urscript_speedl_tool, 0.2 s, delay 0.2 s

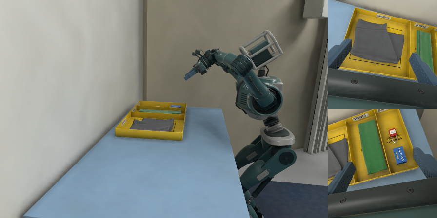R 184 257 1929, -70 71 12, 19 1 98, 109. L 141 217 1541, -78 62 10, 13 0 99, 109. Base. Camera 555, 1 26 96, 100 -2 0

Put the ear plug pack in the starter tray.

speedl(in_tool([-0.002, -0.008, -0.017, 0.01, 0.08, 0.01]), a=5) # right
rq_move(1) # right
speedl(in_tool([0.000, -0.004, -0.007, 0.00, 0.00, 0.00]), a=5) # left
rq_move(2) # left
set_base([0.000, 0.000, 0.00])
